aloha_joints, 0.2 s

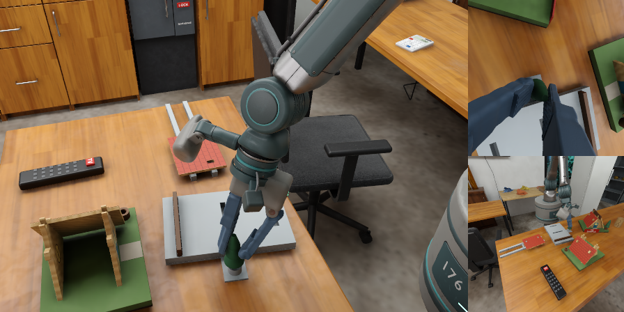R joints 20 30 117 37 22 74, 558 -131 64, 32 13 -94, 77 -61 18, 20. Torso joints 280. Base. Camera 689 296 608, -24 -74 -63, -95 31 0
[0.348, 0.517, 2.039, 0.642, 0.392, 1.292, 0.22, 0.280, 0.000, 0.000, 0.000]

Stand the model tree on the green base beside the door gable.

[0.349, 0.494, 2.039, 0.618, 0.407, 1.318, 0.16, 0.280, 0.000, 0.000, 0.000]
